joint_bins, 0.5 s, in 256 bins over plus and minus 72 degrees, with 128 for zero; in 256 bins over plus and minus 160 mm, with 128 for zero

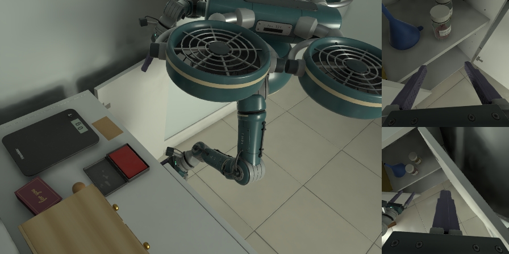R joints 65 44 -60 130 -115 89 65, 344 -84 819, 38 29 -88, 24 -95 -21, 0. L joints -14 33 -48 99 -41 -54 -88, 266 206 524, 70 15 -70, 21 -98 0, 80. Torso joints 390. Camera 208 901 1556, -5 -69 -72, -99 -5 11

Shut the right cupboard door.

115 143 126 122 97 98 101 0 94 141 125 135 92 124 162 254 128
